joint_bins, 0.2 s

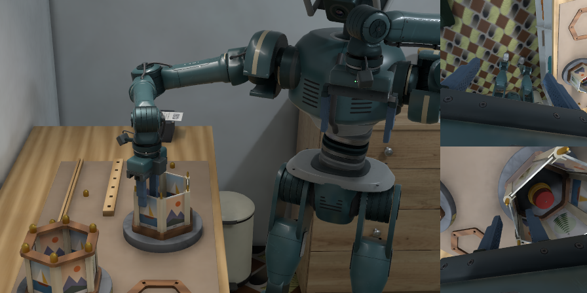R joints 53 71 -55 105 -101 93 -55, 418 -382 142, 0 0 -100, -100 8 0, 41. L joints 132 21 -112 73 -51 97 -133, 486 113 439, 0 0 -100, 0 -100 0, 110. Torso joints 477. Base. Camera 1663 298 934, -84 -33 -42, -38 93 2

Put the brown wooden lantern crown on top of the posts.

137 125 132 126 131 139 127 96 128 128 128 128 128 128 128 255 128 128 128 128
